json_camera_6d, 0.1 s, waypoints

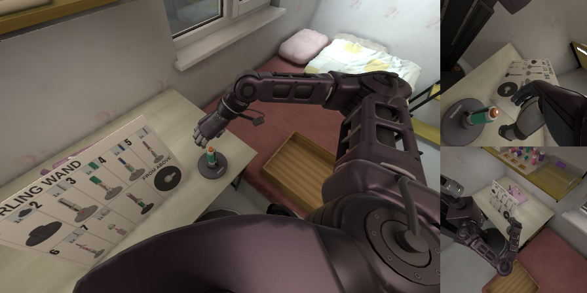R -30 -20 476, -15 35 93, -78 53 -33, 47, tips 12 10 104, 17 69 105, 4 69 105, -11 69 102, -24 71 91. Base. Camera 1359, 0 -50 -87
{"arm": {"position": [-0.030, -0.020, 0.476], "rotation": [0.606, 0.772, -0.191, -0.781, 0.533, -0.326], "gripper": 0.047, "thumb": [0.012, 0.010, 0.104], "index": [0.017, 0.069, 0.105], "middle": [0.004, 0.069, 0.105], "ring": [-0.011, 0.069, 0.102], "little": [-0.024, 0.071, 0.091]}, "base": [0.000, 0.000, 0.000]}

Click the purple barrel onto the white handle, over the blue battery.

{"arm": {"position": [-0.031, -0.039, 0.474], "rotation": [0.617, 0.764, -0.191, -0.773, 0.543, -0.328], "gripper": 0.047, "thumb": [0.013, 0.009, 0.105], "index": [0.017, 0.069, 0.105], "middle": [0.004, 0.069, 0.104], "ring": [-0.010, 0.068, 0.102], "little": [-0.023, 0.071, 0.091]}, "base": [0.000, 0.000, 0.000]}
